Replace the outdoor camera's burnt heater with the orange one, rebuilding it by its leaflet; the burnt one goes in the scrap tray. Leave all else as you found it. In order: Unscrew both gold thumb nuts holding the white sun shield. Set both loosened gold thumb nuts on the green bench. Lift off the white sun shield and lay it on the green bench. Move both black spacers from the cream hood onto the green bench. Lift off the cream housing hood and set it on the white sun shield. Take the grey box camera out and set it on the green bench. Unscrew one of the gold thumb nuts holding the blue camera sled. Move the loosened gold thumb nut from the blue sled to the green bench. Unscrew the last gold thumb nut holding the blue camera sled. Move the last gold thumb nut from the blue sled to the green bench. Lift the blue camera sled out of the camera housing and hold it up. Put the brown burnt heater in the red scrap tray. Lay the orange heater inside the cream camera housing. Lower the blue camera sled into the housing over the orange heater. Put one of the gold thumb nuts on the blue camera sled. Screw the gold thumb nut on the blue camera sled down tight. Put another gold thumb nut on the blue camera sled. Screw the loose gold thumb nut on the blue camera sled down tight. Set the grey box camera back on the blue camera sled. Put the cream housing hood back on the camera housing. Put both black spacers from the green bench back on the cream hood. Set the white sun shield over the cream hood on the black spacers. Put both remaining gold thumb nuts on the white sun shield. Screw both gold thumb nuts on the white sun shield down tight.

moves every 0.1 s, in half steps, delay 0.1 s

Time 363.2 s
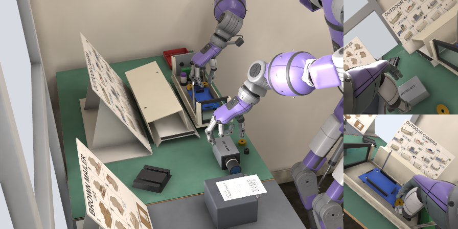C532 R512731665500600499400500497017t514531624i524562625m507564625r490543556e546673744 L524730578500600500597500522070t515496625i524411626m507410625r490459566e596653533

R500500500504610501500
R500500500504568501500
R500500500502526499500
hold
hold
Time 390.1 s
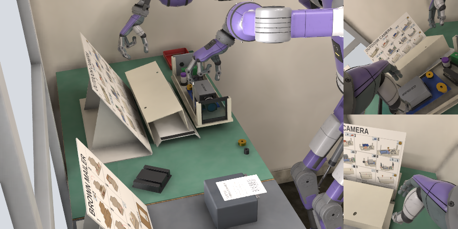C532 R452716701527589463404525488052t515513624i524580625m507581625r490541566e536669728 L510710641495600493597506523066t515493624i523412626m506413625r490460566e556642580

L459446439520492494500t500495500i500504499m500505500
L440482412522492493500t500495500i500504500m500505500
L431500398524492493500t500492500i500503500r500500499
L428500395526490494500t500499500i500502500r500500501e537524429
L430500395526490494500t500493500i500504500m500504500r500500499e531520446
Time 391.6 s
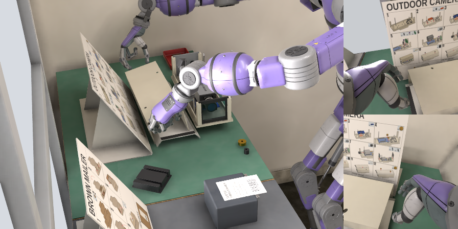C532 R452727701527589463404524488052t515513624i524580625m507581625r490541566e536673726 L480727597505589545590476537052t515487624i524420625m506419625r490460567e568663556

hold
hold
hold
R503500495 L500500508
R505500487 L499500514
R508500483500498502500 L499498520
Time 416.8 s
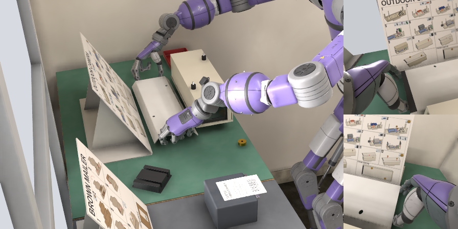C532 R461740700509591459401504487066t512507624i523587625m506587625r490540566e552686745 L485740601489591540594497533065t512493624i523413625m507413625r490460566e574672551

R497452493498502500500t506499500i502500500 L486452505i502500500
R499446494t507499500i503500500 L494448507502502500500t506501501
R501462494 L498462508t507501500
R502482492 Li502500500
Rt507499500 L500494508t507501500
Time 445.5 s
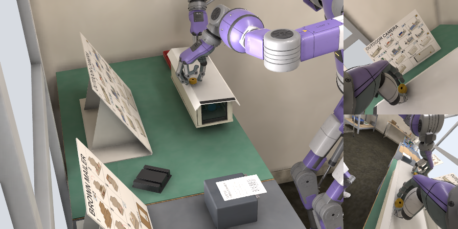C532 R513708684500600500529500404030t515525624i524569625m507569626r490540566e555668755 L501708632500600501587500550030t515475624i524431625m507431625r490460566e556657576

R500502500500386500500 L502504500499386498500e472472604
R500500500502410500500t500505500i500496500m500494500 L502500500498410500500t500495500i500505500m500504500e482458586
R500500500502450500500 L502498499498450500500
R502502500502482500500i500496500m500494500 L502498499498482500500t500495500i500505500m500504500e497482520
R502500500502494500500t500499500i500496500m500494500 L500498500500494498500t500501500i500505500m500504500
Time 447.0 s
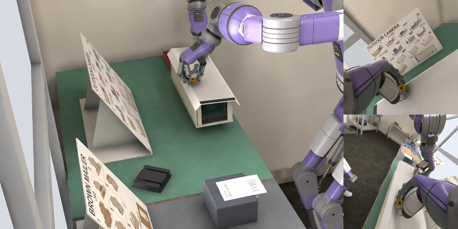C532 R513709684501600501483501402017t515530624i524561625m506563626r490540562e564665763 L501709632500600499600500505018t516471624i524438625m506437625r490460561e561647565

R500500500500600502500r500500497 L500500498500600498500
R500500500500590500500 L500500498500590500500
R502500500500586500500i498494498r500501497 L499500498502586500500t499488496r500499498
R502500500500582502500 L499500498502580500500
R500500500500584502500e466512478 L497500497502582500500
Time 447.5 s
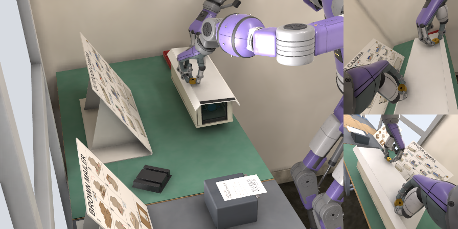C532 R513709683501600500412501453017t515530624i524561625m506563625r490541558e566665764 L501709632500600499566499425018t516470624i524438625m506437625r490459557e565651559

R500500500500586500500r500501499 L499498498502584500500r500499499e484560523
R500500500500592500500 L499500498502592499500
R500500500502604500500 L497500497500606498500
R502500500502588500500t501506498i499497499m500495498 L498500500500590500500t499494499i499504499m500503499
Rt500501500i500500501m500500501 Lt500501500i500501500m500501500
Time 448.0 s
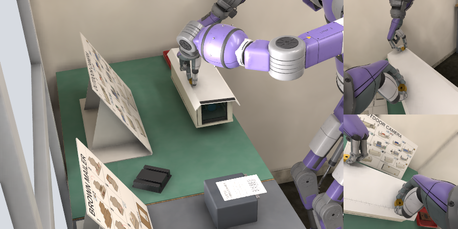C532 R512709683500600500403500525018t515530624i524562625m506563625r490542557e551672749 L501709632500600499497499400018t516470624i524438626m506437625r490458556e558662571

Rt500499500i500501500m500501500 Li500499500m500499500
R502500500500496500500t500499500i500502500m500502500 L500500500500496498500t499501500i500498500m500498500
R500500500500472498500t500498500i500502499m500502499 L498500500500472498500t499502500i500498500m500497500
R500500500500430498500t500497500i500502500m500502500 L498500500498430500500t499503500i500497500m500497500
R502500500500404500500t500496500i500504500m500504500 L502500499498404500500t500503500i500497500m500497500
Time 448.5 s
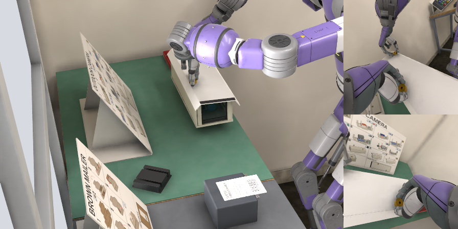C532 R512709683501600500403501524023t515527624i524564625m506566626r490542557e554671753 L501709632501600500499500400023t516473624i525435626m506434625r490458556e560662567

R501498502500402502500i500503500m500503500 L504498501502402500500t500501500e535468436
R500498500498410501500t500499500i500503500r500499503 L501498502502412500500
R498500500498412500500r500499505 L500500500502414500500i500497500m500499500r500501504
R498500501498414500500r500499505 L500500500500414500500i499498500r500501505e506478493
R498498501498412500500r500499506 L500500500500410500500r500501505
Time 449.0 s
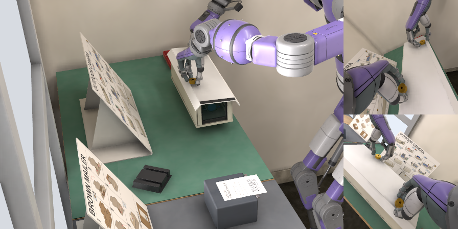C532 R513709683501600501417501444029t515524624i524569625m506569626r490541560e567664765 L501709632501600500573499432028t515475624i525432626m506432625r490459558e566654558

R498498501498408500500 L498500501500406500500t500501500r500501505
R498500500498404500500 L498500501500402500500r500501505
R498500500498396501500r500500501e461512474 L498500501500396500500e466492558
R500500498498388500500r500500501 L498500500500388502500
R500500500500384500500 L498500500498384500500
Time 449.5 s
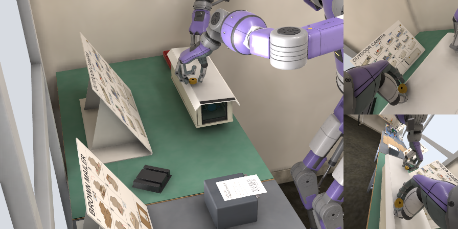C532 R512709684500600500489500401029t515524624i524569625m506569626r490540565e561666760 L501709632501600501599499511029t515476624i524431626m506431625r490460566e559653569

R500500498500386500500 L500500500498384500500e463506596
R500500498500386500500 L502500500499386498500e468502603
R502500499500392500500t500503500i500497500m500496500 L502500500498392500500t500497500i500505499m500502500e474484603
R502500500502426500500t500505500i500495500m500494500 L502502500499426498500t500495500i500507499m500505500e486478571
R500500502502470500500i500494500 L502498500498470500500i500506500
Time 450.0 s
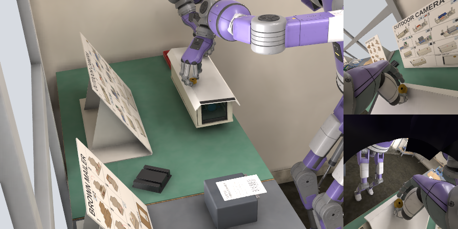C532 R513709683500600499578499437025t515527624i524566626m506566626r490540566e545670743 L501709632500600500544500590024t515473624i524435625m506433625r490460566e552651592

R500500500502490500500t500505500i500494500m500494500 L502498500500490500500t500499500i500504500m500505500e499486512
R502502500502494500500t500499500i500494500m500494500 L502500500500496500500t500501500i500499500m500505500e500486508
R500500500t501505499i499498499m500498499 L500500500500496498500m500505500e500490508
R500502500500504500500t501511497i499496498m500497497r500500497 L500502500500504498500t500497499i500503499m500501499
R500502502500544500500t501516495i498495497m500495496 L500502502500542500500t500492498i499506499m500502498r500500498
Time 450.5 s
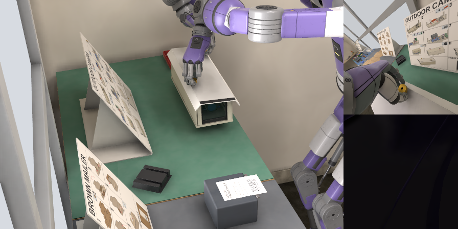C532 R513709683500600500581500441020t515528625i524563626m506562626r490540566e544670742 L501709632500600500539500592022t515474625i524436625m506439626r490460566e552649593

R500500500500588500500i499494498r500500497 L500502502500586500500i499505499r500500497
R502500500500612500500t502514496i499493498m499493498r500500497e568486579 L502498500500612500500
R502500500500618500500 L502498500502618500500t501492499i499504499m500503499r500500497
R500500500500616500500r500500497 L502500500502616500500t501491498i499506499m500504499r500500497
R500500500500616502500 L500500500502614500500t500490497i499507498m500505498e541504411
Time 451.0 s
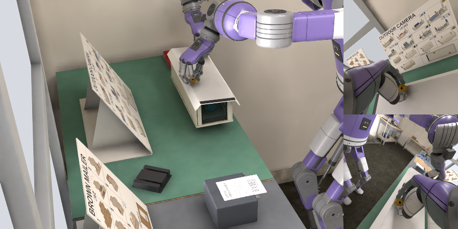C532 R513709684500600501513501401018t514530624i524562625m506562625r490540561e560667759 L501709632500600500594500535019t516471624i524437626m506438625r490460562e558647571

R500500500498612501500r500501497 L500500500500610500500t500489497i499508498m500506498r500500497
R502500500498604501500 L500500498500604498500t500488497i499509497
R502500500500592500500 L500500498502594499500r500499497
R502500500500586500500r500501498 L500500498502586499500m500507497
R502500500500582500500 L500500500502578500500r500499498
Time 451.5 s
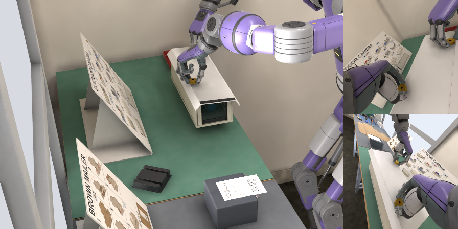C532 R513709684501600501429501429017t514530624i524563625m506562625r490541558e568663765 L501709632500600499584499446017t516470624i524438626m506438625r490459558e565649559

R500500500500584502500e472510481 L500500500500580498500
R500500500500584500500 L500500500500582498500
R500500500500588500500 L500500500502590499500r500498499e477564536
R500500500502600500500 L500500498502600499500
R500500498502602500500 L500500498502602500500
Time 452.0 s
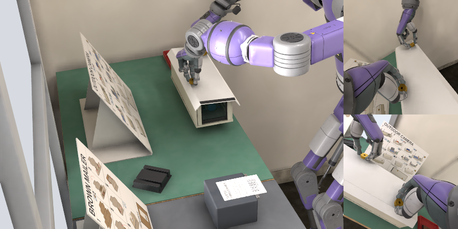C532 R513709684500600499400500497017t514530624i524563625m506562625r490542556e556669756 L501709632501600500525500403017t516470624i524438625m506438625r490457556e561662565

R500498498502570500500 L500500500502572500500
R500498500502530500500
Lt499490498i498507498m500504499
L502498500498500501500t498493498i498506498m500503499
Lt499492498m500504499
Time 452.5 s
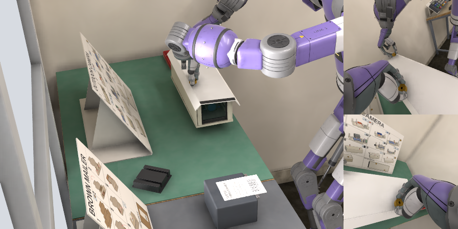C532 R513709684500600500407500538017t514530624i524562625m506562625r490542556e549673748 L501709632501600501485501401018t516471624i524438625m506438625r490457556e557663573

L500500498
Rt502510497i499494498m500495498r500501500 Lt500494498i499505499m500503499
R500500500500498498500t501504499i500498499m500498499 L500500498500498500500t500498500i500502500m500501500
R500500498500496498500t500499500i500501500m500501500r500499500 L500500498500496500500t500501500i500499500m500499500
R500500498500496500500t500499500i500502500m500502500r500499500 L500500498500496500500t500501500m500499500
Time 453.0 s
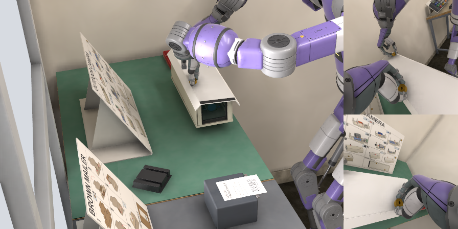C532 R513709684500600500407500536019t514528624i525563625m506562625r490543556e549672748 L501709632500600500486500401020t515472624i524437626m506437626r490457556e558663573

R500500500500488500500t500498500i500502500m500502500 L500500498500488500500t500502500i500498500m500498500
R500500500500452500500t500498500i500502500m500502500e533476543 L498500500500452500500t500503500i500498500m500498500
R502500500500414500500t500496500i500504500m500504500 L498500500498414500500t500504500i500496499m500496499
R504498501500402500500t500497500m500503500 L502498500500404500500t500503500e536470432
R502498500498406500500t500499500m500504500r500499503 L504498501501406502500m500498500
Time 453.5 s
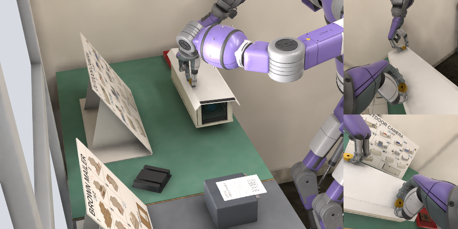C532 R513709683501600501402501479028t514524624i525568625m506567625r490542556e559667759 L501709632500600499542499409029t515476624i524432625m506432625r490457556e563660562

R500500500498410500500t501500500r500499505 L502500500502412500500m500498500r500502504
R498500501498412500500i499501500r500499505 L500500502502414500500r500503506e509472488
R498500501498412500500r500499506 L500498502502412500500m500499500r500502508
R500500502498410500500m501500500r500500505 L500500502500408500500t500499500
R500500500498406500500 L498502500500404500500r500500504
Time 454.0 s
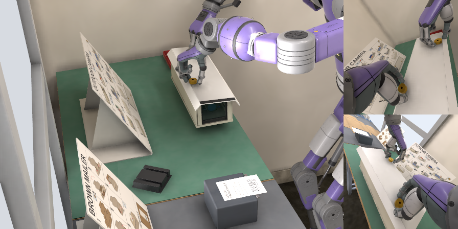C532 R513709684501600501438501421030t515524624i524569625m506569626r490540564e567663765 L502709632501600500591499457030t515476624i524431625m506431625r490459564e565653559

R498500500498398500500r500500502 L498500501500396500500
R498500500498392500500 L498498500500392500500e462496567
R500500500498388500500 L498498501500388500500r500500501
R500500500500386502500e432518441 L498498500498386500500e459502595
R500500498500386502500 L500500500498386500500
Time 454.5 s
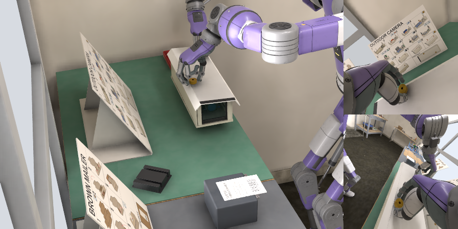C532 R513709684500600500529500404030t515524624i524569625m507569625r490540566e555668755 L501709632500600501587499550029t515475624i524431625m506431625r490460566e556653576

R500498498500386500500 L502502500498386500500e472496604
R500500500502410499500t500504500i500496500m500495500 L504504501499410498500t500495500i500503500m500504500e482476584
R500500500502450500500 L501498502498448500500
R502502500502482500500i500496500m500494500 L500500500498482500500t500495500i500503500m500505500e497486520
R502498500502494500500t500501500i500496500m500494499 L500498500500494500500t500501500i500503501m500505501
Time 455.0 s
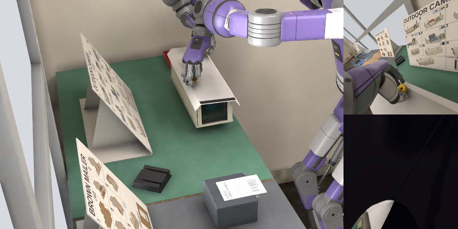C532 R513709683500600499580499440023t515527624i524565625m507564626r490540566e544670743 L501709632500600500540500592023t515472625i524434625m506435625r490460566e552650593

R500500500502496500500t500499500i500496500m500494500 L500500500500496500500i500503501m500505501e501486506
R500500500502496500500i500496500m500499500 L500500500500496498500i500504500m500501500
R500500500500522500500i500495500 L500500500500522498500i500506500m500499499
R500502502500568500500t500503500i500499500m499497499 L500500500500566500500i500506500
R500500502500602500500t501508499i499498499m499494498r500500499 L500500500500602500500t500496499i499501499m500503499
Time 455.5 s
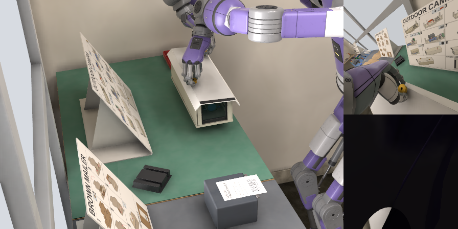C532 R513709683501600500561500421020t515527624i524561626m506563626r490540566e547670746 L501709632500600500564500577022t515474625i524439626m506436625r490460566e553648589

R500500502500614500500t501513497i499495498m499491497r500500497e572480578 L502500500500614500500t501490498i499503498m500506498r500500498
R498500501500618500500t501514496i499494497m500490496 L502500500502618500500t501485496i498506497m500508497r500500497
R500500502500620502500t501513496i499494498r500500497 L502500500502618499500t501486496i499509497
R500500500500614502500t501511497r500500497 L502500500502612499500m499507498r500500497
R500498500498606501500 L502500500502604500500t500488497r500500497e535504436
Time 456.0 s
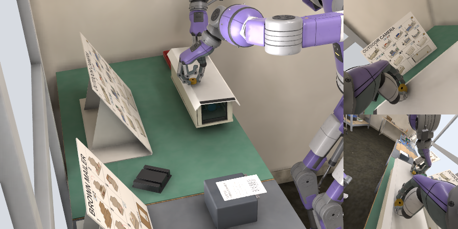C532 R513709683500600501472501404017t515529624i524561625m506562626r490540562e564664763 L501709632501600499600499494017t516470624i524438626m506439625r490459563e562647565

R501500502498598500500r500500497 L502500500502596500500
R501500502500592500500 L500500500500592500500t499488497i498509497m500507497r500500497
R502500500500584500500r500501497 L500500500500584498500
R502500500500582502500 L500500498502582499500
R502500500500584502500e465512475 L500500498502582499500r500499498
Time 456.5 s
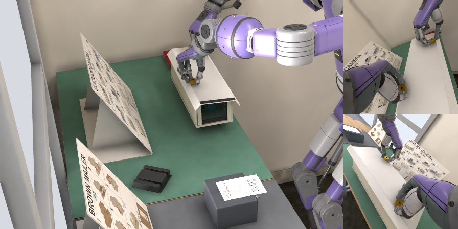C532 R512709683501600500412500452017t515529624i524561625m507562626r490541558e566664764 L501709632500600499566499425017t516470624i524438625m506439625r490459559e565651559

R502498500502586500500r500501498 L500498498502586500500e484562523
R502500500502594499500 L500498498500594498500
R502500500502606499500 L500500498500604498500t498489497r500499498
R502500500502588500500t500506499i499497499m500495498 L500500500502586499500t499494499i499505499m500504499r500500499
Rt499500500i500501500m500500501r500499501 L500498500502546499500t500501500i500501500m500501500r500500501
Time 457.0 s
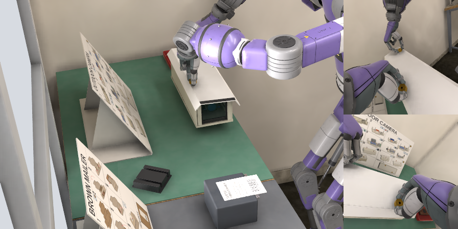C532 R512709683500600499405500532018t515529624i524561625m507562626r490542556e550671750 L501709632500600500491500400017t516470624i525438625m506439625r490458556e558662571

Rt500499500m500501500 L500498498500510500500t500501500i500499500m500499500
R504500501500496498500t501499500i500502500m500502500r500500501 L502500499498496500500t500501500i500499500m500498500
R502500500500472498500t501498500i500502500m500502499 L500500498498472500500t500502500i500498500m500498500
R500500500500430500500t500497500i500502500m500502500 L500500500498432500500t500503500i500498500m500497500
R502500499500404500500t500497500i500505500m500506499r500499503 L502500500500406500500t499504500i499494500m500494500r500501503
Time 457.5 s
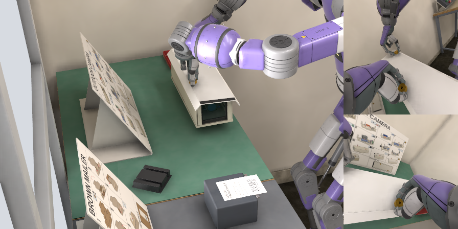C532 R512709683501600500401501514024t515526624i524565625m507565626r490542557e554669754 L501709632500600499509499400023t516473624i525434626m505436626r490458558e560662567

R502498500500404500500m500505499r500499505 L502498500502404500500t499502500i499495499r500501505
R500498500498410500500m500503499r500499506 L502500500502410500500i499497499m501497500r500501506e524458460
R498500501498412500500r500500505 L500500502500412500500r500501505
R500500502498412501500m500499500r500500504 L500500502500414500500i500501500e503474495
R500498502498412501500 L500500502502412500500
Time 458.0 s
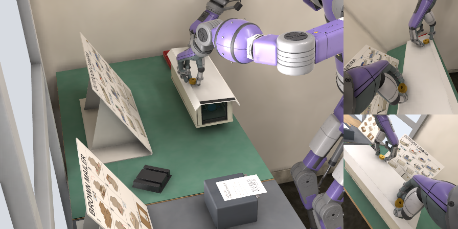C532 R513709684501600501422501437030t515524624i524569625m507570625r490540564e567663765 L501709632500600499578499438030t515475624i524430625m506431626r490460565e566654558

R498498500498410500500 L500500500502406500500r500500501
R496498499498404500500 L498498500500402500500
R498500500498396500500e459510472 L498500501500396500500e466492560
R500500500500388500500 L498500501500388500500
R500500500500386500500 L498498500498386500500
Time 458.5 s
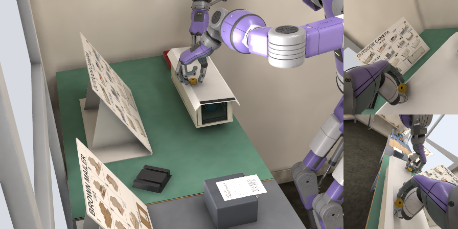C532 R513709684500600501509501400030t515524624i524569625m507569625r490540566e561665760 L501709632500600501595500531030t515475624i524431625m506431626r490460566e559653569

R500502498500384500500 L500500500498384500500e460506600
R500500498500386500500 L500502500498386500500e466502603
R502500499500394500500t500502500i499497500m500497500 L502502500498392500500t500497500i500502500m500503500e475484599
R502500500500426498500t500504500i499495500m500495500 L504500501499426498500t500495500i500504500m500505500e486478571
R500500500502468500500t500504500i500495500m500495500 L500496500498468500500i500504500m500506500
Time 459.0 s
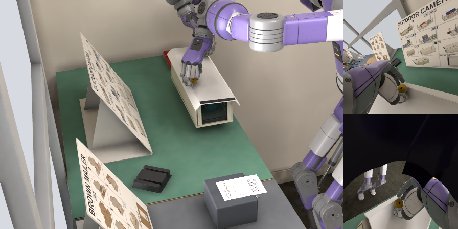C532 R513709683501600499578499437026t515526624i524566625m507566625r490540566e545670743 L501709632500600500543500590025t515473624i524433625m506433626r490460566e552651592

R500500500502490500500t500504500i500495500m500495500 L502500500500490500500t499500500i500504500m500506500e499486512
R502500500502496500500t500499500i500495500m500495500 L500500500500496500500t500501500i500504500m500506500e500484508
R500500500502496500500i500495500m500495500 L500500500500496500500i500504500m500501499e501488506
R500502500502504500500t500504499i500499499m500499499 L500502500500504498500i500504500m500500499
R500502502500544500500t501511497i499497498m499498498r500500498 L500500500500544498500i500505500
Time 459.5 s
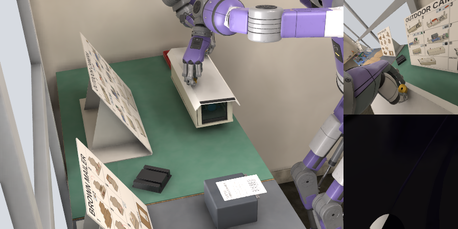C532 R513709683500600500581500441021t515526624i524562626m507561626r490540566e544669742 L501709632500600500539500592022t515474625i524438625m506437625r490460566e552649593

R500502502500588500500t501516496i499495498m499495497r500500497e550490565 L500500500500588500500t500494499i499501499m500504499
R501500502500610500500t502515496i499494498 L502498500500610500500t501489498i499503499m500506499r500499498
R502498500500618500500t502513497i499493498m500493498r500500497 L502500500502616500500t501484496i498505498m499507498r500500497
R500500500500618500500r500500497 L502500500502616500500i499508497m499507497r500500497
R500500500500618502500t503513497m500493497 L502500500502616500500t500486496i499510497m500508497r500500497
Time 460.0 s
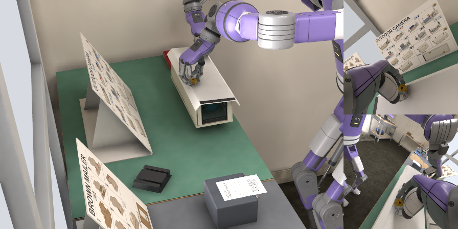C532 R512709684501600501492501400018t514529624i524562625m506562625r490540561e559666759 L501709632500600499599500515017t517471624i524438625m506439625r490460563e558647571

R502500500500610502500r500501497 L502500500500610500500t499486496m500508497r500500497e540504427
R502500500498602501500 L500500500500602498500r500500497
R502500500498594500500 L502500500502592499500r500500497
R502500499500588500500r500501498 L500500498502586499500
R502500499500582500500 L500500498502582499500t499487496m500509496r500499497
